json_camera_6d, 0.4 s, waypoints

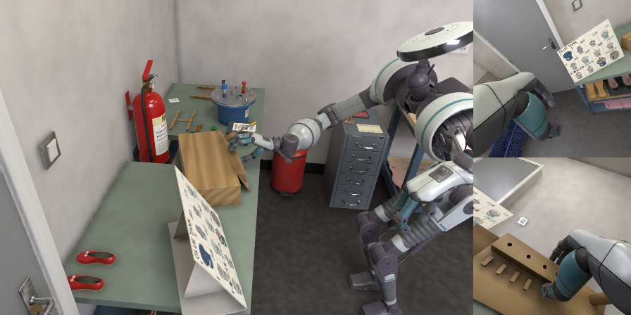R 1 -17 1647, -87 48 11, -44 -66 -61, 58, tips 22 19 153, 30 97 155, 6 97 155. L 431 152 911, -3 83 56, 94 -16 29, 40, tips 21 -27 153, 30 -88 155, 6 -88 154. Base. Camera 1006, 3 -83 -56
{"right": {"position": [0.001, -0.017, 1.647], "rotation": [0.220, 0.575, -0.788, -0.437, -0.664, -0.607], "gripper": 0.058, "thumb": [0.022, 0.019, 0.153], "index": [0.030, 0.097, 0.155], "middle": [0.006, 0.097, 0.155]}, "left": {"position": [0.431, 0.152, 0.911], "rotation": [-0.328, -0.535, 0.778, 0.944, -0.161, 0.288], "gripper": 0.040, "thumb": [0.021, -0.027, 0.153], "index": [0.030, -0.088, 0.155], "middle": [0.006, -0.088, 0.154]}, "base": [0.000, 0.000, 0.000]}

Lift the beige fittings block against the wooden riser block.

{"right": {"position": [0.003, -0.018, 1.646], "rotation": [0.220, 0.575, -0.788, -0.437, -0.664, -0.607], "gripper": 0.061, "thumb": [0.022, 0.017, 0.153], "index": [0.030, 0.098, 0.155], "middle": [0.006, 0.099, 0.155]}, "left": {"position": [0.431, 0.151, 0.910], "rotation": [-0.333, -0.535, 0.776, 0.943, -0.168, 0.288], "gripper": 0.041, "thumb": [0.021, -0.026, 0.153], "index": [0.030, -0.088, 0.155], "middle": [0.006, -0.088, 0.154]}, "base": [0.000, 0.000, 0.000]}
